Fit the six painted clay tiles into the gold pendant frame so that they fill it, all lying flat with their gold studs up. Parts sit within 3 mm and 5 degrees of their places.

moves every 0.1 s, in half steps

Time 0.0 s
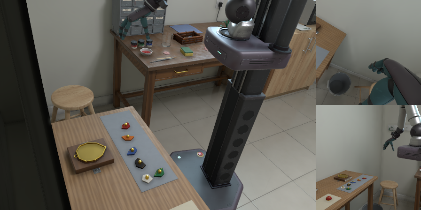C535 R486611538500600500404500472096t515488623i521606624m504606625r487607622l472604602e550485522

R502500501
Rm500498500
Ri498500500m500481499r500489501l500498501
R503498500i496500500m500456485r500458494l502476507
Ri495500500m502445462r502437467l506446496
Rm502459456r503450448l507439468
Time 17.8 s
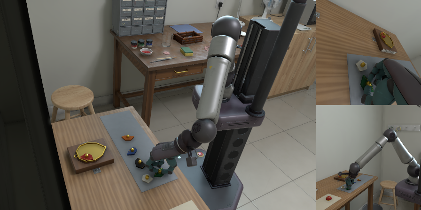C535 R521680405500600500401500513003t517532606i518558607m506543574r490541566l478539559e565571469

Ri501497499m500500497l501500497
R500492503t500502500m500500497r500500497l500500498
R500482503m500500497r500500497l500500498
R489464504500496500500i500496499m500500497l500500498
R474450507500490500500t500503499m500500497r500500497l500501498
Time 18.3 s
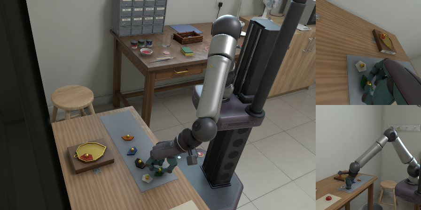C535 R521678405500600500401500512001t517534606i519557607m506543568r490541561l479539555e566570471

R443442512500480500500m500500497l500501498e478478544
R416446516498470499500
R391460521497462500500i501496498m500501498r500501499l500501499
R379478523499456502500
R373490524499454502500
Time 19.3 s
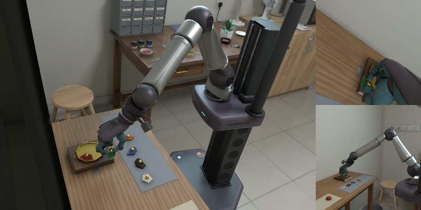C535 R475668412500600500410500457001t517534606i519557608m506544564r490542558l478541553e542571489

R377498522499456502500
R388498521499460502500
R414504519497470500500
R442510514499480502500
R472514508500488500500
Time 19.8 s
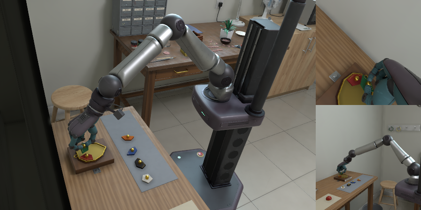C535 R454669416500600500423500436001t517534606i519557608m506544564r490542558l478541553e522584502

R490512502
hold
hold
hold
hold
R503504503499502502500
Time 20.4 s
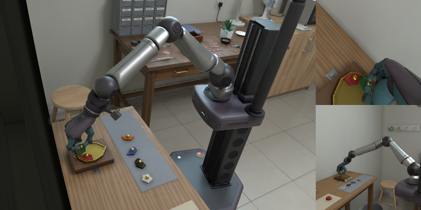C535 R451671416500600500426500433001t517534606i519557608m506544564r490542558l478541553e520586502

R503508503499504502500
R503512503
R500510503
R500508503
R500506503
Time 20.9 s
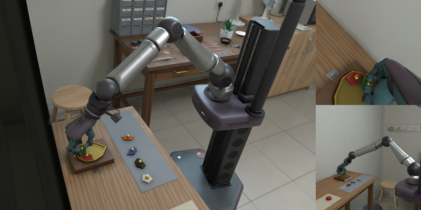C535 R451673416500600500425499434001t517534606i519557608m506544564r490542558l478541553e521586501

R500502500
R500500497
R498500496
R500502500
hold
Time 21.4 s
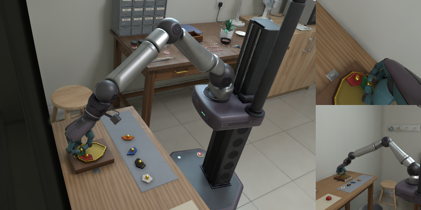C535 R451674415500600500425499434001t517534606i519557607m506544564r490542558l478541553e520587500

hold
hold
Rt500502499i500498499
R502498501t499500500i500499500
Rt500498500i500502500
Rt500495501i500504500
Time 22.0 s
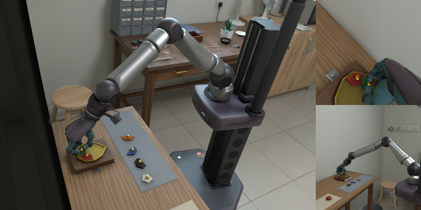C535 R451674415499600500425499434003t517533606i519558607m506544564r490542558l478541553e520587500

R500494503t500495501i499505500
R500486503
R500474503t500498499i500502500
R503468503499498502500t500501499i500502500m500499504r500499502l500499502
R511472509500492500500m500500506r501498504l500499504
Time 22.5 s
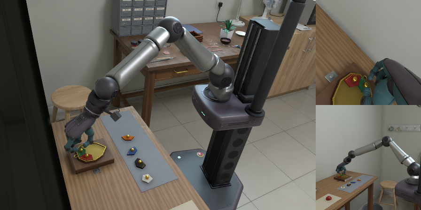C535 R451671415499600500425499434010t517529606i518563607m506544565r490542558l478541553e521586501

R523482516500482500500m500500506r500498506l500500503
R544492535500462500500m500500505r500499505l500500503
R566496553500444500500m500500504r500501503
R584498568500428500500r500500502e472526636
R594496574500418497500r500500502l501500501
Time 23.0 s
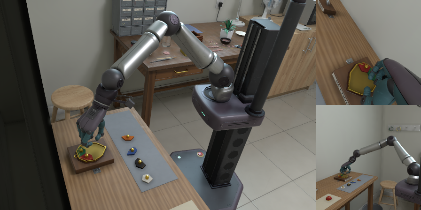C535 R463669425499600500452500412009t517530606i518564608m506544574r490540565l478540557e519585517

R599496575500414497500
R599496575500412497500
R597498574498414499500l500499501
R594506571498418499500
R578520560498432499500
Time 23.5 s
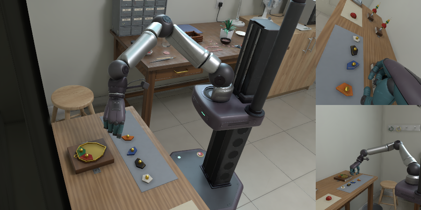C535 R483669440499600500512500401009t517530606i518564608m506544574r490540566l478539559e515597543

R559534545501448498500l501499501
R535536527501468498500
R520528514
R508516506
hold
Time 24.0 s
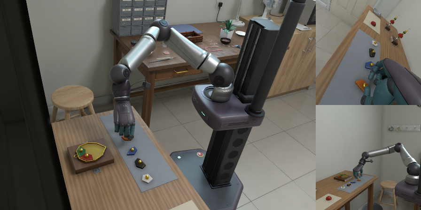C535 R489675445500600500531500405009t517530606i518564608m506544574r490540566l479539560e513604548

hold
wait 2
R502506501
R503514500
R503520500e492518501
R503522500t500505500i500495500
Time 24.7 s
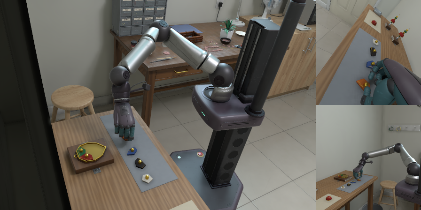C535 R489678444500600500531500405009t517530606i518564608m506544574r490540566l479539560e513605548

R502516501
R502512501i500495500
Ri500495500
Rt500498500i500499500
Rt500499499i500499499r500500499l500501499
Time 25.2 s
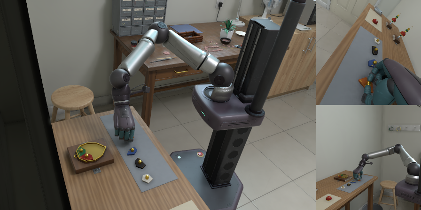C535 R490680444500600500531500405003t517533606i518558608m506544574r490540566l479539560e512607548

Rt501502498i501498498m500500497r500500497l500500497
Rt501502499
Rt500503499i500497499m500500497r500500497l501500497
Ri500496499m500500497r500500497
R502496501m500500497r500500497l501501498
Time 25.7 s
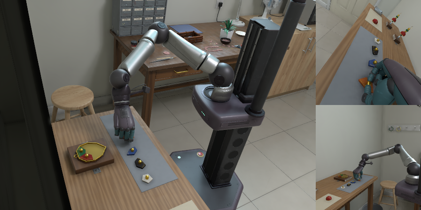C535 R490680444500600500531500405001t517534606i519557607m507544569r490540562l479539556e512607548

R502490501m500500497r500500497l500500498
R498476499500504500500m500500497l500500498
R495458493500514500500m500500497r500501498l500501498
R489444485500532500500
R481442476500556500500
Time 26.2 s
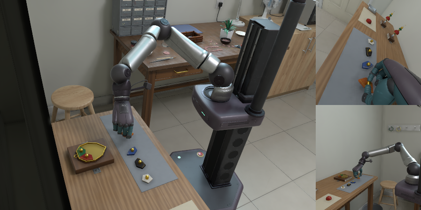C535 R488673443500600500520500402001t517534606i518557607m507544565r490541559l479541553e514602548

R473452467500578500500r500501499l500501499
R469470459500594500500
R468486455500600500500
R465496455500600503500m500501499r499501499
R466498456500596503500
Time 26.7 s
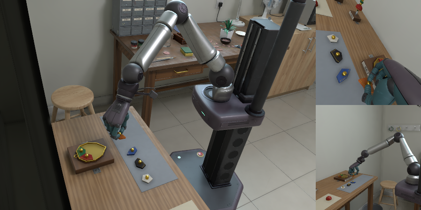C535 R481669434501600501453502412001t517534606i518557607m507545565r490542558l479541552e527577531

R467496459499592504500
R468492463499588504500e590448340
R467492462499588504500e579476350
R465492460500590503500
R465496458500596503500
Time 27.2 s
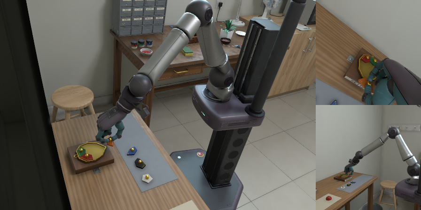C535 R474668425501600500408501460002t517534606i518557607m507545564r490542557l478541552e545566497

R464496456500600503500
R465498458502600504500
R467498459503594503500
R475506468503576503500
R482512477502554501500
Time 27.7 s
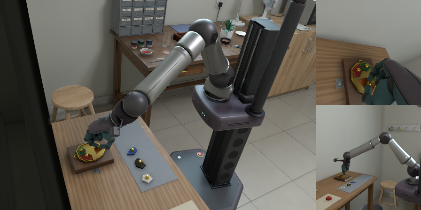C535 R467668416500600500403500526002t517534606i518557607m507545564r490542557l478541552e547576474

R492516491502532501500
R497514497
R500510500
hold
hold
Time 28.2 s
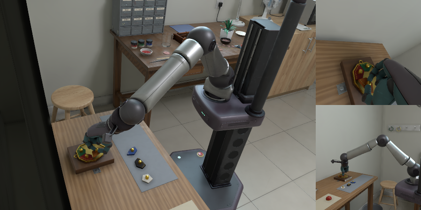C535 R466671415499600500406499535002t517534606i518557607m507545564r490542557l478541552e546581469

hold
R502502501
R502508501499498502500
R502510501
R503510503
R502508504
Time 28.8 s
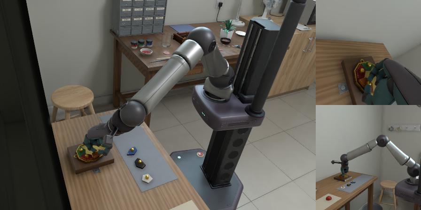C535 R466673415499600500406499534002t517534606i518557607m507545564r490542557l478541552e546582468

R502506501
R501504498
R503500497
R503500497
R503502500
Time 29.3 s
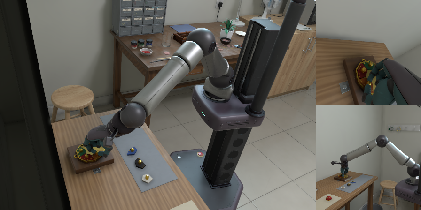C535 R466674414499600500406499534002t517534606i518557607m507545564r490542557l478541552e546582468

R502502501
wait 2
Rt500501500i500498499
Rt500501500i500499500
R500498503t500498500i500502500
Rt500495500i499504500
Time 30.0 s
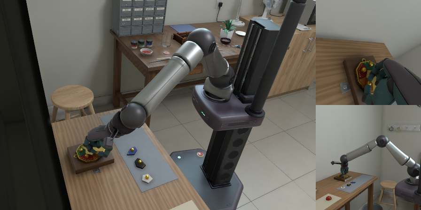C535 R466674414498600500406498534003t517534606i518558607m507545564r490542557l478541552e546583467

R500492503t500495501i499504500
R502486501t500498500
R503474503i500503500m500500501r500500501l500500501
R505468504m500499505r500499504l500500503
R514472509498494499500m500499507
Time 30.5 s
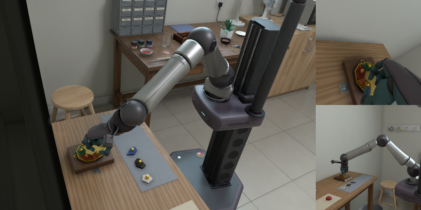C535 R466671414498600500406499534009t517530606i518563607m507545566r490542559l478541553e547581468

R528482516500482497500m500499507r500500504l501498505
R559490529501462498500m500500505r500501503e530440551
R589494543500442500500r500500502
R612500553500428500500r500500502l500500502
R621508558498424499500l500500502
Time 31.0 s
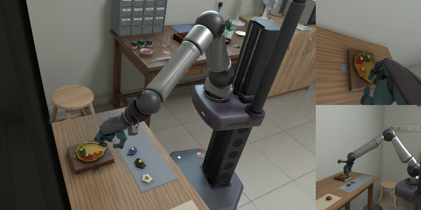C535 R477669419499600500401499511009t517530606i518564607m507544573r490541564l479539558e554568480

R605522549500434497500r500500501
R580534539500450497500r500499501
R549536523501470498500
R524528512r500499501
R509514505500496500500
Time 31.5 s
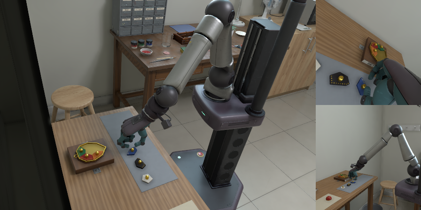C535 R495675427500600500405500470009t517530606i518564607m507544574r490540566l479539560e561562488

hold
hold
hold
R500506503
R502514504
R502520504
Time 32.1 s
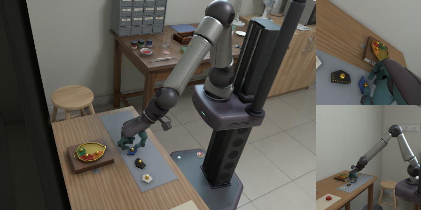C535 R495677428500600500405500470009t517530606i518564607m507544574r490540566l479539560e561562487

R502520504t500505501i500496501
R500516503
R500512503t500504500i500495500
Ri500495500
Rt500497500i501495500
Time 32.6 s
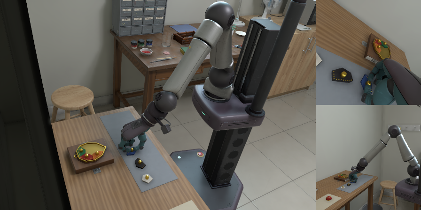C535 R495680428500600500405500470002t517534607i518559608m507544574r490540566l479539560e561563484

Rt500498499i500499499
Rt500502498i500499498m500500498r500500498l500500498
Rt501504498m500500497r500500497
Ri500498500m500500497r500500497l501500497
Rt500503499m500500497r500500497
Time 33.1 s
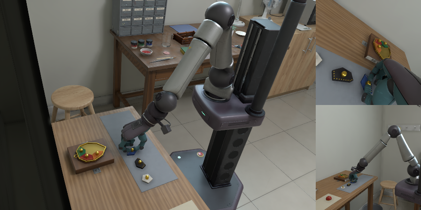C535 R495680428500600500405500470001t518534605i519558607m507544571r490540563l479539557e561563484

R502496501i500497500m500500497r500500497l501501498
R502490501m500500497r500500497l500500498
R494476500500504500500i501496499m500500497r500500497l500500498
R482456500500508500500
R454444498500520500500t501504499m500500497r500501498l500501498
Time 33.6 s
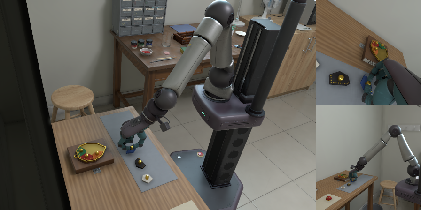C535 R493676427500600500404500473001t517534606i519557608m507544566r490540559l479540554e561563486

R423442495500534500500
R393454491500548500500
R374470488500558500500e440548460
R368486489499560502500r500502499l500501499e430564446
R373494490499560502500e428574442
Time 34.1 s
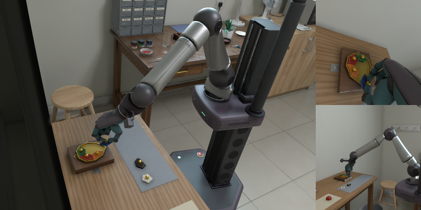C535 R469668425500600500401500510001t518535606i519557608m507544564r490542557l478541552e551569482

R391502492500550503500e437572447
R423508495500536503500
R454514498500522503500
R479512500
R494508500
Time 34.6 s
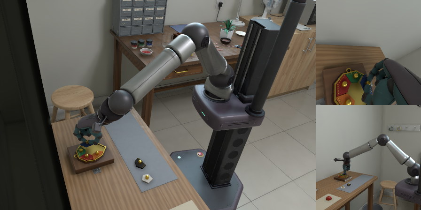C535 R456670424499600500405499531001t518535606i519557608m507544564r490543557l478542552e541581474

hold
R502500501
hold
hold
R500502503500502503500
R503506503502502504500
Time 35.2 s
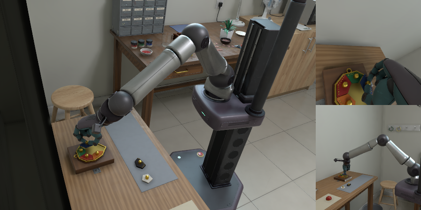C535 R456671424499600500405499532001t518535606i519557608m507544564r490543557l478542552e541581473

R503510503502502504500
R503510503
R502508501
R500506503
R497504503
